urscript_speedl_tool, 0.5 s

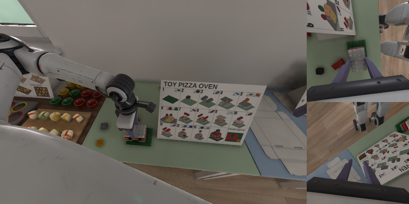R 396 216 129, 0 100 0, -68 0 74, 44. L -88 450 212, 0 100 0, -8 0 -100, 57. Base. Head 20 50. Camera 534, 0 77 64, 100 0 0

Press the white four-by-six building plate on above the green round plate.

speedl(in_tool([0.000, 0.000, 0.000, 0.00, 0.00, 0.00]), a=5) # right
rq_move(167) # right
speedl(in_tool([-0.001, 0.000, 0.010, 0.00, 0.00, 0.00]), a=5) # left
rq_move(167) # left
set_base([0.000, 0.000, 0.000])
set_head([0.00, 0.00])
